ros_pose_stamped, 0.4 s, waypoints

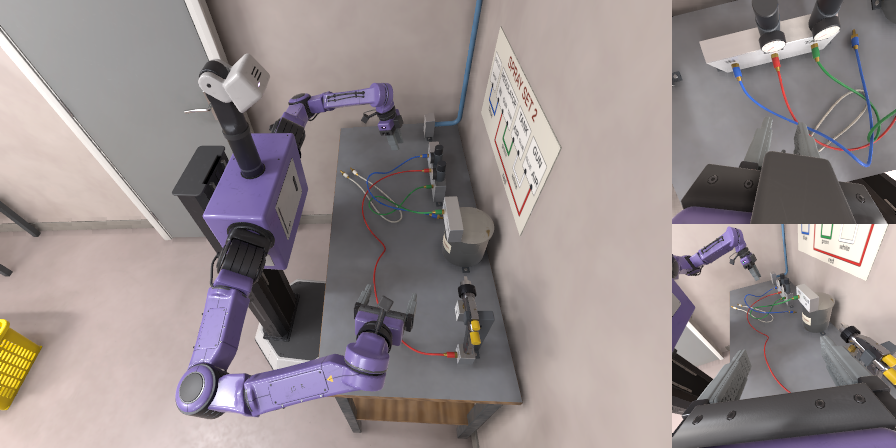R 435 -287 330, 16 89 -42, 99 -16 5, 94. L 420 436 182, 29 -8 -95, -33 -94 -1, 32. Base. Camera 460 -667 1080, -19 60 -77, 98 15 -12
right_pose: {position: {x: 0.4350, y: -0.2865, z: 0.3304}, orientation: {x: -0.634, y: -0.556, z: -0.422, w: 0.333}}
right_gripper: {position: 0.0940}
left_pose: {position: {x: 0.4196, y: 0.4359, z: 0.1822}, orientation: {x: 0.975, y: -0.166, z: 0.149, w: 0.018}}
left_gripper: {position: 0.0325}
base: {forward: 0.0000, left: 0.0000, turn_left: 0.000}

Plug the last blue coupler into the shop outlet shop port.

right_pose: {position: {x: 0.4359, y: -0.2860, z: 0.3300}, orientation: {x: -0.635, y: -0.556, z: -0.421, w: 0.333}}
left_pose: {position: {x: 0.3533, y: 0.3496, z: 0.1877}, orientation: {x: 0.902, y: -0.420, z: 0.049, w: 0.088}}
base: {forward: -0.0001, left: 0.0000, turn_left: 0.000}
